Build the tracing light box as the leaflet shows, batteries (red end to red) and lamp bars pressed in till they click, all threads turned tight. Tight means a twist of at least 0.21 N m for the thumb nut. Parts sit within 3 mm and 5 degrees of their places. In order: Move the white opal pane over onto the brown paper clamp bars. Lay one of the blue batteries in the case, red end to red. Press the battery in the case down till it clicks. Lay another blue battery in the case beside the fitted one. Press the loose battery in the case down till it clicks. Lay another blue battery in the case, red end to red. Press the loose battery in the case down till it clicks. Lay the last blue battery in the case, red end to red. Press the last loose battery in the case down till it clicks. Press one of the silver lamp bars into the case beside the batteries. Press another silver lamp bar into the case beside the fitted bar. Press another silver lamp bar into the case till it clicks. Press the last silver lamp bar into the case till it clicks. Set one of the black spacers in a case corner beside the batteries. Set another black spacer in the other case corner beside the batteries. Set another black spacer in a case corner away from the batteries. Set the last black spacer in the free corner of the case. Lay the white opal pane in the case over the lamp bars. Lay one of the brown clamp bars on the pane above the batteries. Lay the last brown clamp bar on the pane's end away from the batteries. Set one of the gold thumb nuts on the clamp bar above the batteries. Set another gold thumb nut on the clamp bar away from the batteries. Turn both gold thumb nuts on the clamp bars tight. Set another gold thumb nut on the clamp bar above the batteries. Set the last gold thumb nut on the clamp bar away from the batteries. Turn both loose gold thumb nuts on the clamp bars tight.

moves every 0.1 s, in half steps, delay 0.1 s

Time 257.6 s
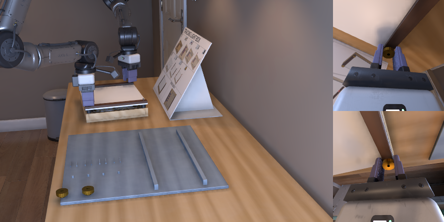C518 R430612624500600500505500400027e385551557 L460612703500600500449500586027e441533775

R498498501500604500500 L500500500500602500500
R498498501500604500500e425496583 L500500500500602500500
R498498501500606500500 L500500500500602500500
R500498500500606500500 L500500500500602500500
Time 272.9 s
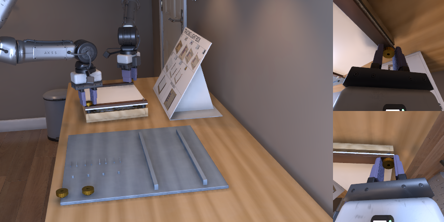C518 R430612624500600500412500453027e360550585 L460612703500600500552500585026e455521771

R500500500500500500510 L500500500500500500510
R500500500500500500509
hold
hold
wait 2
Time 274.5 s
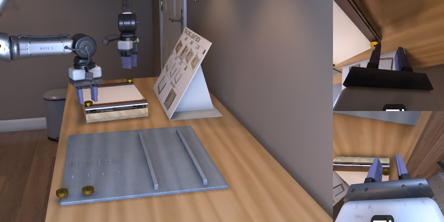C518 R433605601500600500411500454036e360543567 L459599719500600499534500594036e445509789

R518500394e511466430 L493484597501466502500
R519500393e513466436 L493484597501466502500
R518500394e512466442 L493484600500464500500
R518500394500502500503e513466446 L493484600500464500500
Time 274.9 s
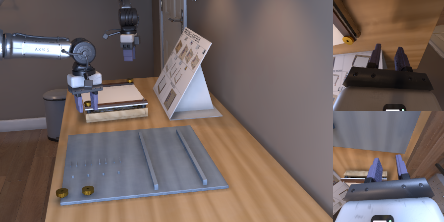C518 R437605578500600500411500455036e362536553 L457596740500600500509500600036e429501802

R519500395e514466450 L493486597500466500500
R518500394e517466453 L494484595502466499500
R518500394e519468457 L494486579502472499500
R516500395497502500500e520472461 L495492558500480500500
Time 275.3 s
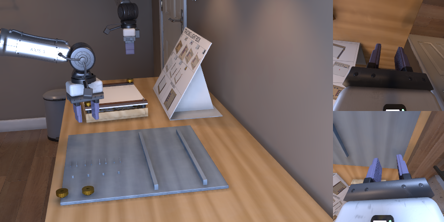C518 R440604559500600501410500456039e365530545 L456593758500600500487500599036e418494808

R519500393 L498496530500488500500
R518500394 L500498510
R518498394
R518498394500502500500
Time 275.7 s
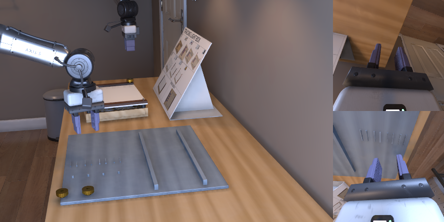C518 R444605536500600500410500457039e369525537 L456592766500600500476500597036e412492810

R519500395
R518500394
R519500395
R517502397
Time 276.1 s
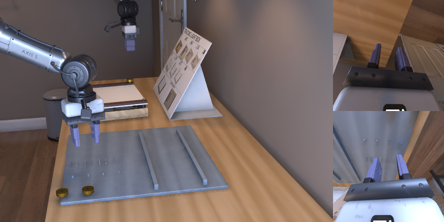C518 R448604511500600501410501457039e379521530 L456592766500600500477500597036e412492810

R517516402498502501500
R515530413
R509542447
R503544478
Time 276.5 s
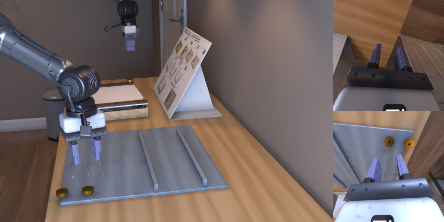C518 R451609491500600500409500458039e390524527 L456592765500600500477500597036e412492810

R499530496
R500512500
hold
hold
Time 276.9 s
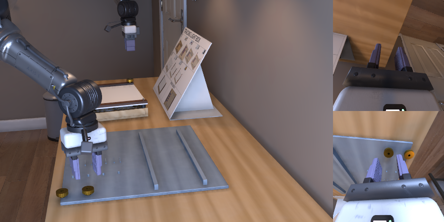C518 R451614490500600500409500458039e392526528 L456592765500600500477500597036e412492810

hold
hold
hold
R498512501
R498526501
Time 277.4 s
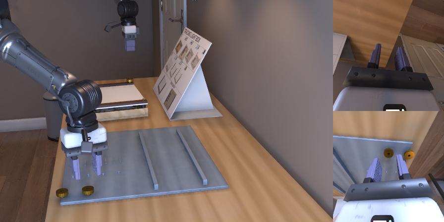C518 R451614490500600500409500458039e392526528 L456592766500600500477500597036e412492810

R500538500
R501540502
R500538500
R500532500
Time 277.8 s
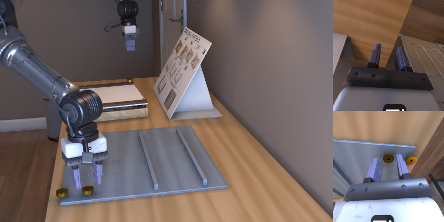C518 R451622490500600500409500458039e397531531 L456592766500600500477500597036e412492810

R500518500
hold
hold
R500500500500500500461
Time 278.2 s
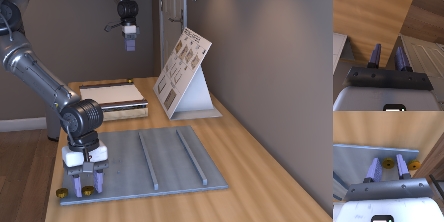C518 R451625490500600500409500458039e398533532 L456592765500600500477500597036e412492810

hold
hold
hold
hold
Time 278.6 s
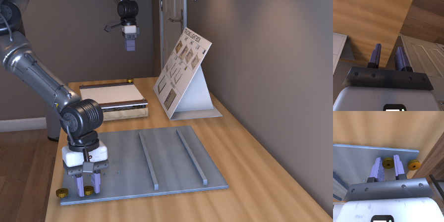C518 R451625490500600500409500458026e398533532 L456592766500600500477500597036e412492810

hold
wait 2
R500478500
R500454500
R499424498
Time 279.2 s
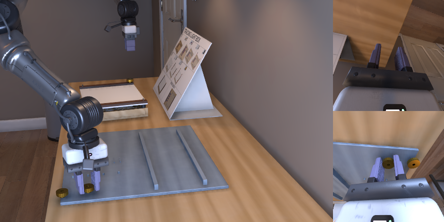C518 R451622490500600500409500458026e397532531 L456591766500600500477500597036e412492810

R497410510500498500500e451440470
R491424543500494500500
R484452577502488499500
R479480602503486500500
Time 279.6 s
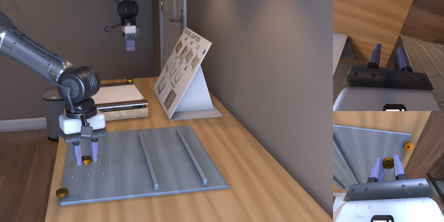C518 R449605498500600499411500454026e383520527 L456592765500600500477500597036e412492810

R478494607501484502500
R479502609500484500500
R479502609502484499500
R478502610503484500500
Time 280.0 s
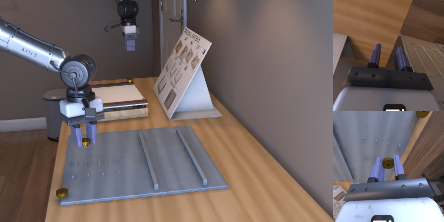C518 R445604521500600499417500444026e374520531 L456592766500600500477500597036e412492810

R478500607502484499500
R478502607500484500500
R478502607501484502500e481512521
R481500607501484502500e485514520
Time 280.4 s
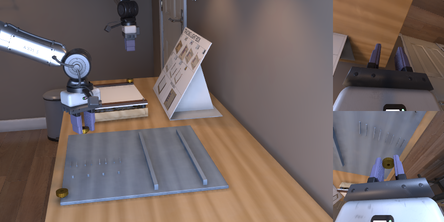C518 R441605544500600500424500435026e368522536 L456592766500600500477500597036e412492810

R480500606500484500500e486520524
R478502610502484499500
R478500607502484499500
R480500606500484500500
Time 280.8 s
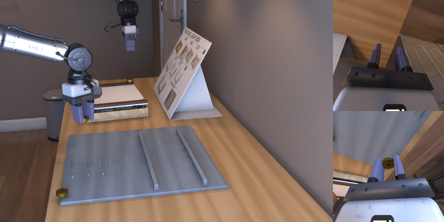C518 R437605564500600500432500427026e366526540 L456592766500600500477500597036e412492810

R479500609501484502500
R479500609501484502500
R478500607500484500500
R478500607500484500500
